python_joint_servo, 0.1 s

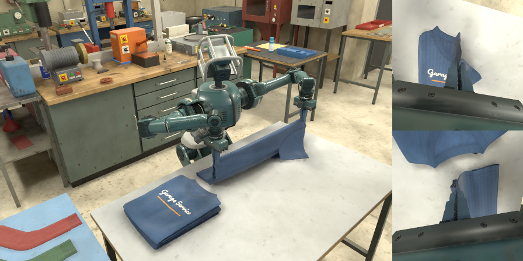R joints 128 70 -109 117 -71 99 136, 370 -312 947, 1 0 -100, -100 0 -1, 3. L joints 125 71 -106 117 -72 101 136, 368 317 946, 1 0 -100, 100 0 1, 4. Torso joints 251. Base. Camera 1242 -1051 1724, -71 52 -48, 61 79 -4
right.servo_j([2.240, 1.219, -1.901, 2.045, -1.244, 1.729, 2.381])
right.gripper.move(0.003)
left.servo_j([2.190, 1.237, -1.847, 2.043, -1.258, 1.755, 2.381])
left.gripper.move(0.004)
torso.move(0.251)
base.move(0.000, 0.000, 0.000)

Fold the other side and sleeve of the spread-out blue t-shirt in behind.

right.servo_j([2.297, 1.252, -1.856, 2.087, -1.181, 1.809, 2.417])
right.gripper.move(0.000)
left.servo_j([2.245, 1.269, -1.805, 2.087, -1.198, 1.830, 2.420])
left.gripper.move(0.000)
